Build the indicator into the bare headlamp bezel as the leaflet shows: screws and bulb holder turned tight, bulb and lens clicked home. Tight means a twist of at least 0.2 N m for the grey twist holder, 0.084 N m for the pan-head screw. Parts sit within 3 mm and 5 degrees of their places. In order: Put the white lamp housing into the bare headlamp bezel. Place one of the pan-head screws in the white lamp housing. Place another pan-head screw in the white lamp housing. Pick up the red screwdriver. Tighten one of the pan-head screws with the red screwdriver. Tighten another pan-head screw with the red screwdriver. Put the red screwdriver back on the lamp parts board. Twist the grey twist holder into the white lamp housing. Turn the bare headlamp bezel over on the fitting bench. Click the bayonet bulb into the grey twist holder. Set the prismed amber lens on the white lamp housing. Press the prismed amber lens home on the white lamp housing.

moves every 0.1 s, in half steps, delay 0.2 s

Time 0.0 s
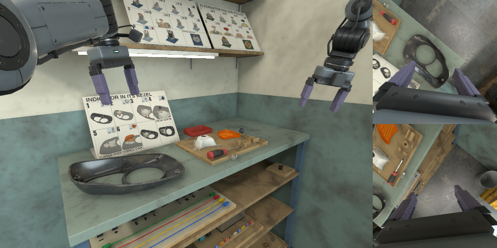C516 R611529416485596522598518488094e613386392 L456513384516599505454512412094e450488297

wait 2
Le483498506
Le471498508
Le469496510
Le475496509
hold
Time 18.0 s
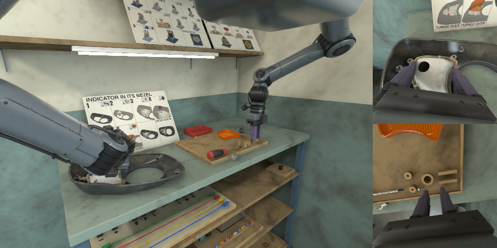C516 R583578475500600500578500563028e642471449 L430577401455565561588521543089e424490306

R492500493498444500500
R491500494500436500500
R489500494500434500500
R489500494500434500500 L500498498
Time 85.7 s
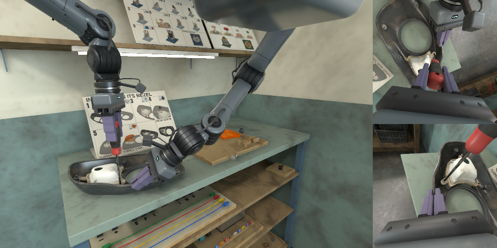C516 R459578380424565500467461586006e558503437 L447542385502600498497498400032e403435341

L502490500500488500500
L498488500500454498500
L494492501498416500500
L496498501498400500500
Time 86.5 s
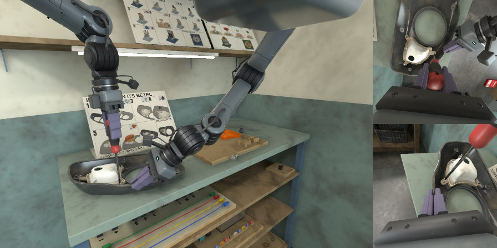C516 R459578380424565500467461586006e558503437 L447541385503600500577498436032e402437336

L500500500500398500500
L500500500500398500500e502506498
L500500500500396500500
L500500500498396500500
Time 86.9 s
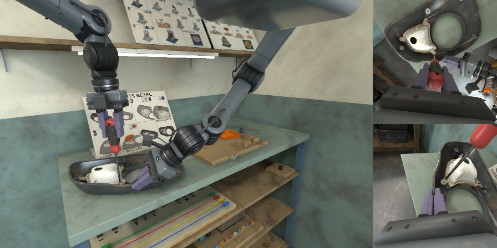C516 R459578380424565500467461586006e558503437 L447540386502600502600498509032e402439334

L500500498498398500500
L500500500500398500500e500506500
L500500500500396500500
L500500500500396500500
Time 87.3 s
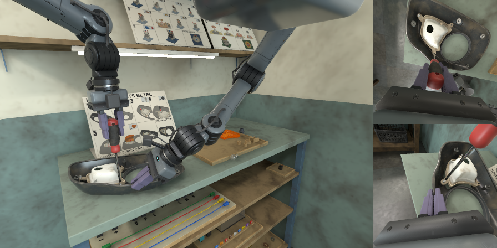C516 R459578380424565500467461586006e558503437 L447540385500600502564498577032e402441334

L500500500498398500500e502506508
L500500498498398500500
L500500500500398500500
L500500500500396500500e500506502
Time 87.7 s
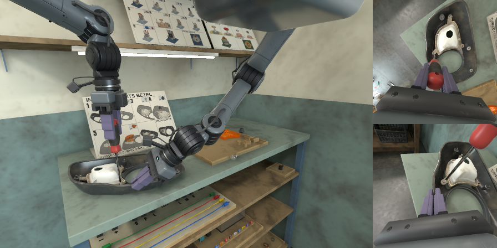C516 R459578380424565500467461586006e558503437 L446540386499600501491499600032e402443335

L500500500500396500500
L500500500500398500500e500488510
L502500498498398500500
L500500498498396500500e502496510
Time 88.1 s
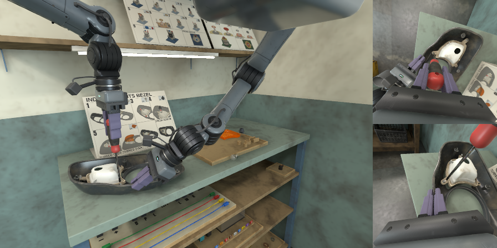C516 R459578380424565500467461586006e558503437 L447541385498600500423499564032e402443336

L502504498500404500500
L500502500500440500500
hold
hold
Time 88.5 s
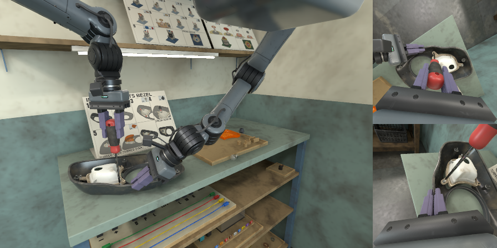C516 R459578380424565500467461586006e558503437 L447541385498600498400498498032e403444337

hold
L502502500
L504506499
L504510499
L502510500500506500500
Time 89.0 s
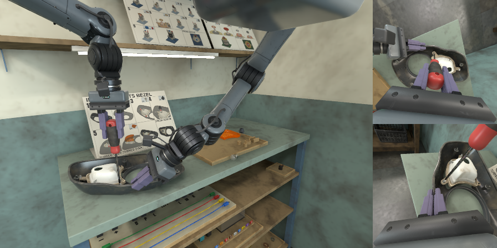C516 R459578380424565500467461586006e558503437 L447541385499600498400499494032e403444337

L500508500500544500500
L500506498500584500500e498492502
L500506498502600500500
L500506498502604500500
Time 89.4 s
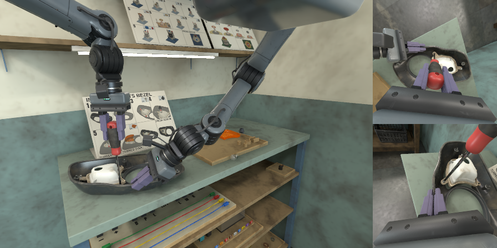C516 R459578380424565499467462586006e558503437 L447542385498600498403499526032e403444338

L498506500500606500500
L500506500500606502500e501494504
L500506500502606502500
L498506500502608500500e499492494
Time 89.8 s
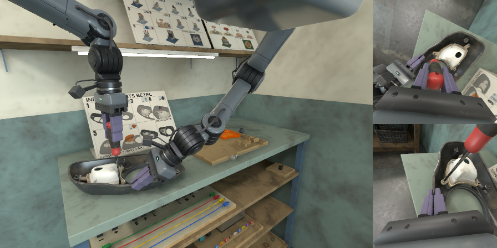C516 R459578380424565500467461586006e558503437 L447542385498600500442499582032e402442337

L498506500502606500500
L500506502502606502500e500492500
L500506502502606502500
L500506502502606500500
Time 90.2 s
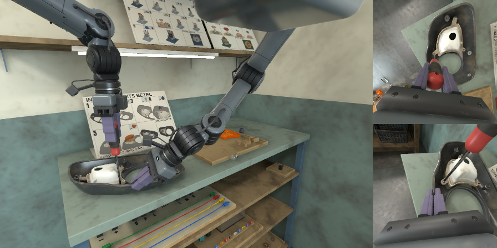C516 R459578380424565500467462586006e558503437 L447542385499600502528498596032e402440336

L500506502502606500500e500490502
L502506502502606500500
L502506502502606500500
Re498498498 L502506500504606499500e501492504
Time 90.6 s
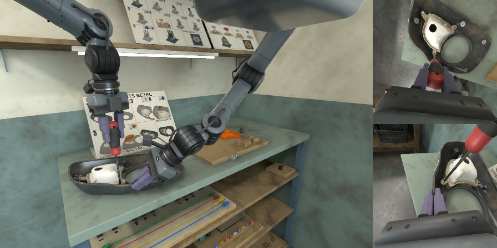C516 R459578380424565500467461586006e558503437 L446543386501600502583498555032e402437337

L502506500502606500500
L502506502502606500500
L502506502502606500500
L504506499502606500500e500506502
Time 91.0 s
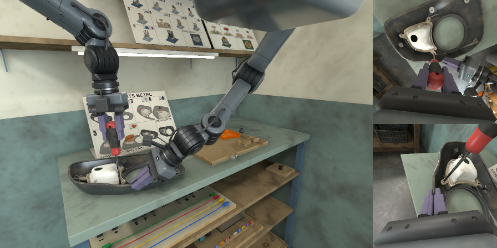C516 R459578380424565500467462586006e558503437 L447543386503600501598498479032e402435339

L504506499502606500500
L502506500502606500500
L502506500502606498500
L502506498502598498500
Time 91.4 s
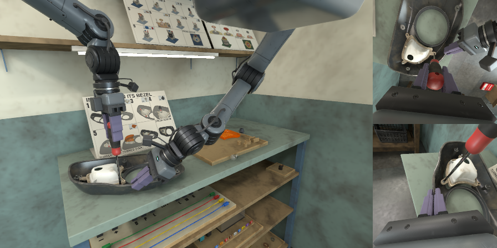C516 R459578380424565500467462586006e558503437 L447543386503600499553498415032e403435341

L502506498502562500500
hold
L502506500500504500500
hold
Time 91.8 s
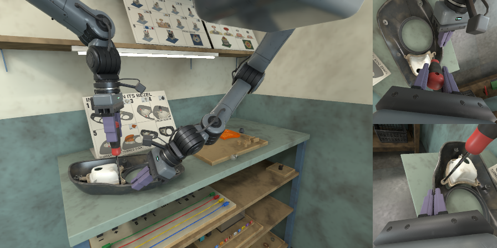C516 R459578380424565500467462586006e558503437 L447543385502600498499498400032e403434342

hold
L502504500500488500500
L502502500500480500500
L500496500500484500500
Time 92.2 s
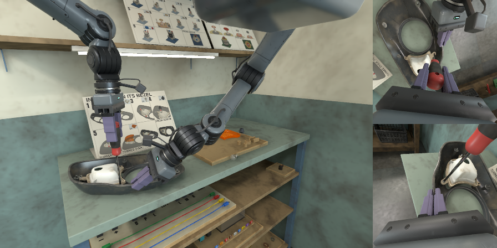C516 R459578380424565500467461586006e558503437 L447543386502600498500498400032e403434342

L500490500502486498500
L498490498502456500500e498494488
L495494497500418500500e496500491
L498496498498402500500
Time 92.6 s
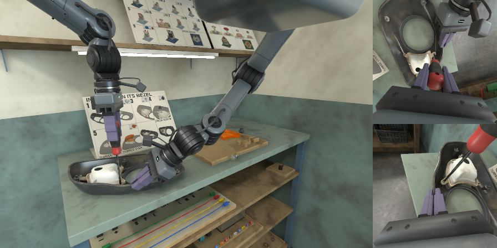C516 R459578380424565500467461586006e558503437 L447541386503600499516498401032e403433340

L500498500500398500500
L500500502500396502500
L500500500500398500500
L500500500500398500500e498506492
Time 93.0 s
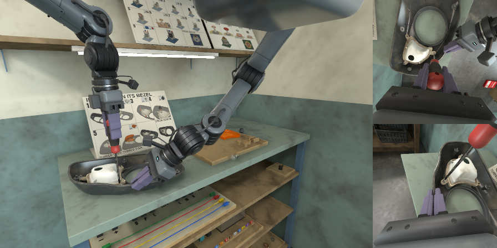C516 R459578380424565500467461586006e558503437 L447541385503600500579498438032e402436337

L500500498500398500500
L498500502500398500500
L500500500500396500500
L500500500498396500500e500508502
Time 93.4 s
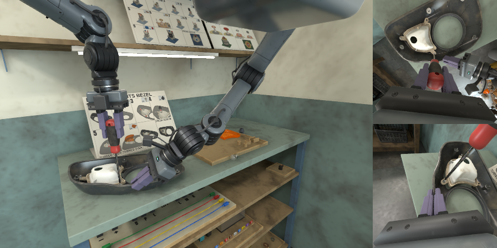C516 R459578380424565500467461586006e558503437 L447541385502600502599498511032e402438335

L500500500498398500500
L500500500500398500500e500502502
L500500500500396500500
L500500500500396500500
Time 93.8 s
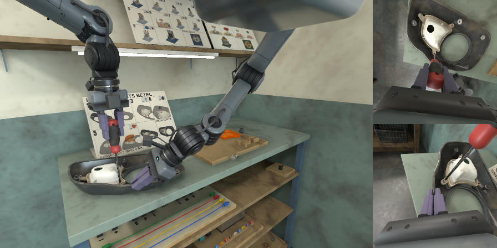C516 R459578380424565500467461586006e558503437 L447541386500600502562498578032e402440335

L500500500498398500500
L500500498498398500500
L500500498500396500500e501502504
L500500500500396500500
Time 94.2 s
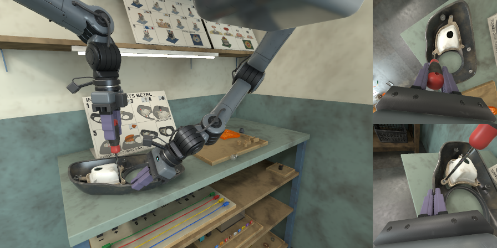C516 R459578380424565500467461586006e558503437 L446541385499600501489499599032e402442336

L500500500500398500500
L500500500498398500500
L500500498498396500500
L502500500500396500500e501498504
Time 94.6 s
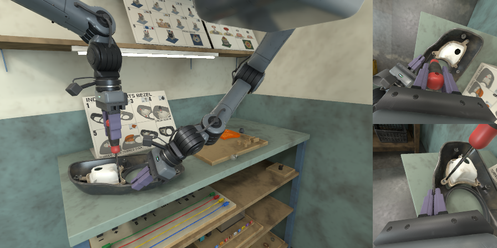C516 R459578380424565500467461586006e558503437 L446541385498600500422499562032e402444336

L502504500500404500500e500484510
L500502500500440500500
hold
hold
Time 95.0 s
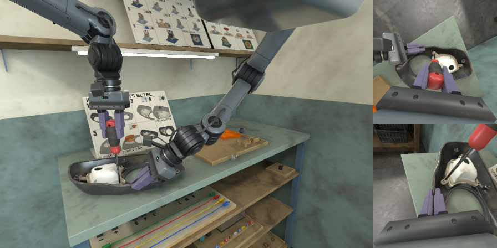C516 R459578380424565500467461586006e558503437 L446541385499600498400499495032e403442337

L500500502500500500500
hold
hold
L502502498
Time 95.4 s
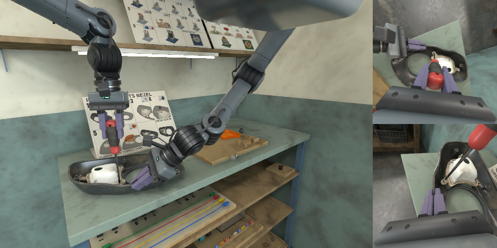C516 R459578380424565500467461586006e558503437 L446541385499600498400499491032e403442337

L504506497
L504510499
L502510500500506500500
L500506500500544500500
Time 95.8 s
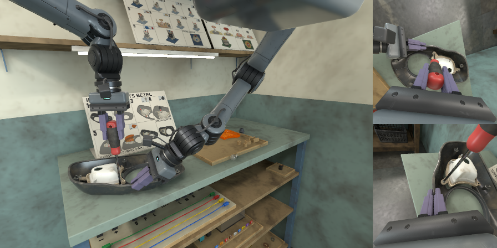C516 R459578380424565500467461586006e558503437 L447543385499600498400499491032e403443338

L500506498500584500500e501494506
L498506498500604500500
L498506498500606500500
L498506498502606502500e500492498
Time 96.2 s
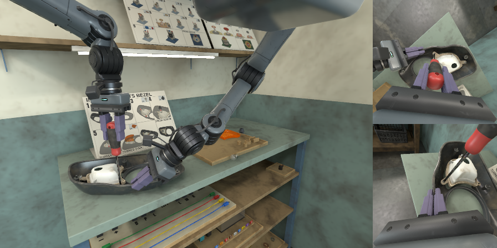C516 R459578380424565499467462586006e558503437 L447543385498600499410499543032e403442338

L498506500502608502500
L498506500500608502500
L498506500502606502500e502490502
L498506500502606502500
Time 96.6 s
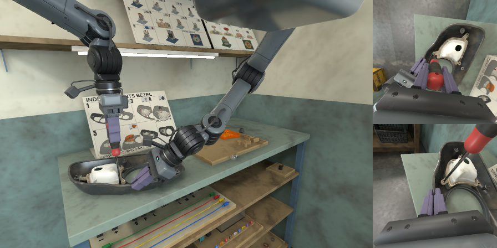C516 R459578380424565499467462586006e558503437 L447543385499600501478499597032e402440338

L498506502502606502500
L498506502502608502500
L498506502502608502500e503492504
L500506502502606502500
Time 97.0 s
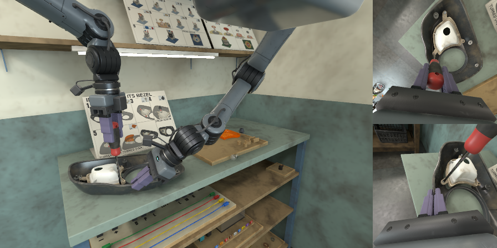C516 R459578380424565500467461586006e558503437 L446543385500600502546498589032e402438337

L500506502502606502500e502488508
L500506502504606501500
Re498500500 L500506502504606499500e500502498
L502506502502608500500e499510496
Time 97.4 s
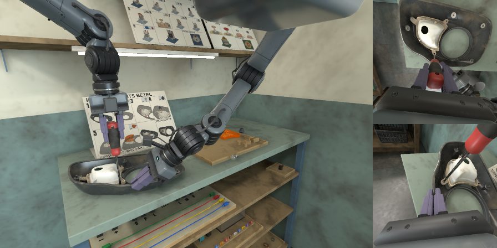C516 R459578380424565500467461586006e558503437 L447543386502600501596498529032e402435339

L502506502502608500500
L502506502502608500500
L502506500502606500500
Re498502498 L502506500504606499500e500506502
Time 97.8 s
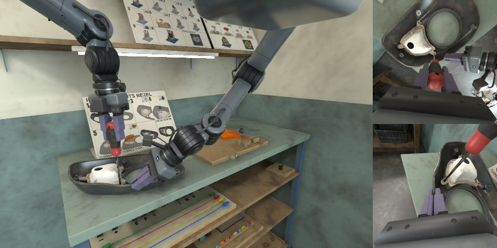C516 R459578380424565500467461586006e558502437 L447543386503600499587497450032e403435340

L502506500502608500500
L502506500502608500500
L502506498502600500500
L502506498502562500500
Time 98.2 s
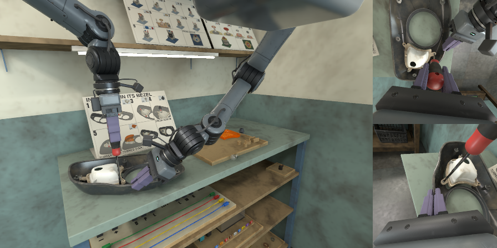C516 R459578380424565500467462586006e558502437 L447543386502600498525497403032e403435342

hold
hold
hold
L500504500500490500500
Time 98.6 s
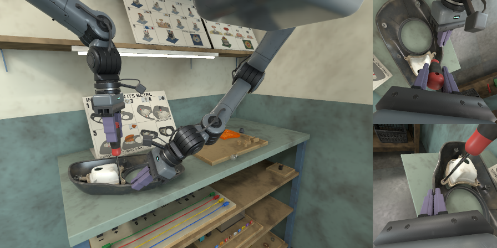C516 R459578380424565500467461586006e558502437 L447543386502600498498498400032e403434342

L500502500500480500500
L502496500502484500500
L502490500502488500500
L498488500500456500500
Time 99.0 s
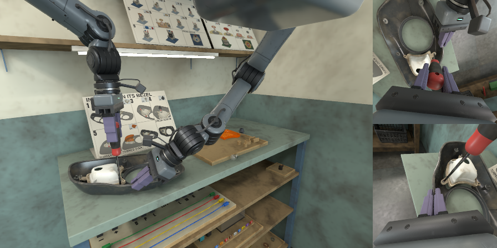C516 R459578380424565500467461586006e558502437 L447543386502600498508498400032e403434341

L495494497498418500500
L497498496500400500500
L500498500500398502500e496506489
L500500500500398500500
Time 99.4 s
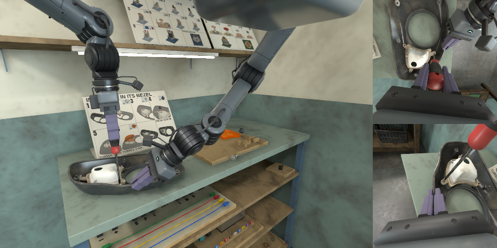C516 R460578380424565499467461586006e558502437 L447541385503600499556498417032e402436338

L500500502500398500500
L500500500498398500500
L500500500500396500500e501506496
L500500500500396500500
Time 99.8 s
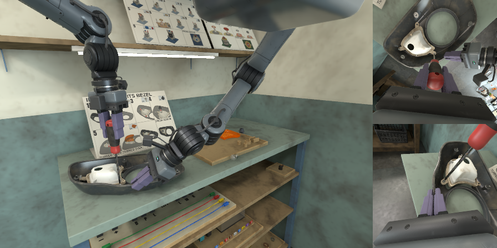C516 R460578380424565499467461586006e558503437 L447541385502600501598498481032e402438336

L500500500500398500500
L500500500498398500500
L498500500498396500500e500506502
L498500500500396500500
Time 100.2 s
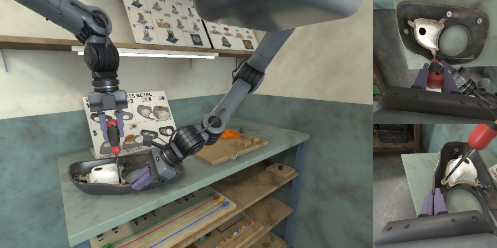C516 R460578380424565499467461586006e558503437 L447541385501600502583498556032e402440335

L500500500500398502500
L502500500500398500500e501506504
L500500500500396500500
L498500498498396500500
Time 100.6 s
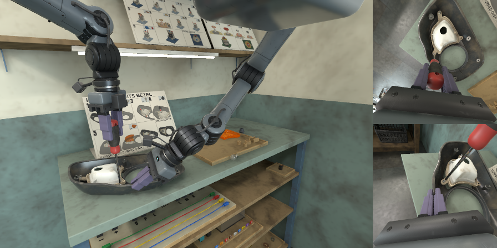C516 R460578380424565499467461586006e558503437 L447541385499600502519498598032e402442335

L500500500498398500500
L500500500500398500500e501504504
L500500500500396500500
L500498500500396500500
